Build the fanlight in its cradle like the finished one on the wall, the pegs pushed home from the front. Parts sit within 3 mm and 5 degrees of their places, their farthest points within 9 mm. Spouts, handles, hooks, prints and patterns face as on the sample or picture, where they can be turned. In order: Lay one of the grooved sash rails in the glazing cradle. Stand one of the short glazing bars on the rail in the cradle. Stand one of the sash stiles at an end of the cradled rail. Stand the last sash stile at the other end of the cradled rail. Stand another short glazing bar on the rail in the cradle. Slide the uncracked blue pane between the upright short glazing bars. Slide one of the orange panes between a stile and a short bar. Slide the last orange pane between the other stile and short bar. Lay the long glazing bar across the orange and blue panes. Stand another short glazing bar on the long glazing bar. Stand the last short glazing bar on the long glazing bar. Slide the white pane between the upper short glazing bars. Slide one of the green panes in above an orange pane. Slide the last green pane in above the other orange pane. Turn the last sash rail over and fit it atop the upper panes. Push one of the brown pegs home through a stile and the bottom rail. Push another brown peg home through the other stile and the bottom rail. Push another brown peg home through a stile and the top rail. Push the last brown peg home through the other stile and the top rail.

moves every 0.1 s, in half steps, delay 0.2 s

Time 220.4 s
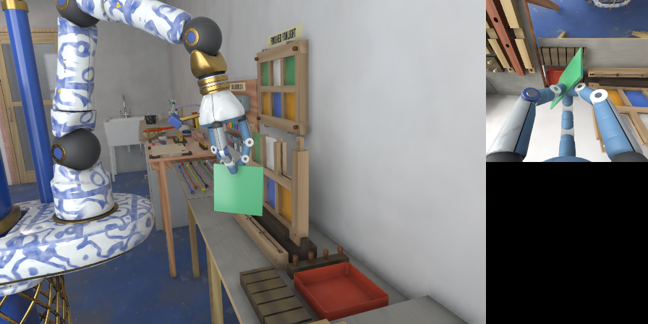C513 R492543411518598496528499596000t500490646i505504645m495504645e410457447

R519442569499540502500
R532448574499540502500
R542454576498538499500
R552460577498538499500
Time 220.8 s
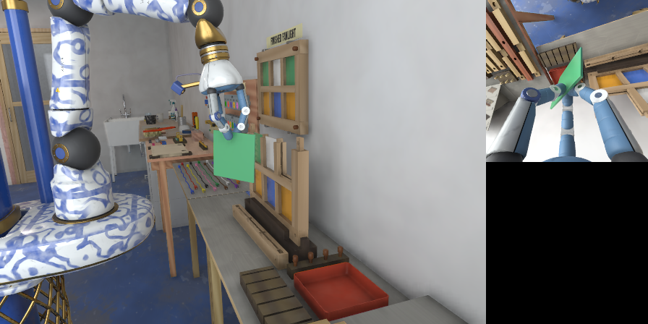C513 R493527427514598489557502582000t500490646i505504645m495504645e406456452

R560464580497538497500
R566470580497538497500
R571472580497538497500
R573474578497538497500
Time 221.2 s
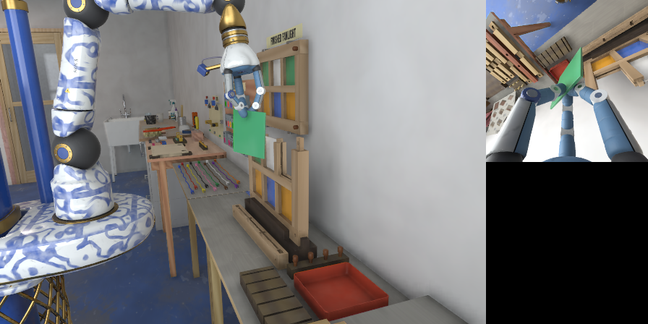C513 R502520441511598483575503566000t500490646i505504645m495504645e414458453

R578478578497536497500
R578482576498534495500
R567496561498528495500
R545516540499520497500
